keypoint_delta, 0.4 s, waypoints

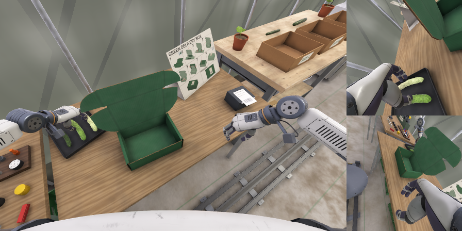R 258 538 298, 1 100 -2, -98 1 19, 44, tips 15 17 124, 24 76 125, 7 77 125, -10 40 66, -22 39 60. L -449 584 398, -14 98 16, -47 7 -88, 44, tips 15 -17 124, 24 -76 125, 6 -76 125, -10 -40 66, -21 -39 59. Base. Head 0 53. Camera 1492, 0 79 61, 100 0 0

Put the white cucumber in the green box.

R500500500496500501505500499t500500500i500501500r500500500l500500499 L469520559510501533530494507t500500500i500501500l500500500 B500500500
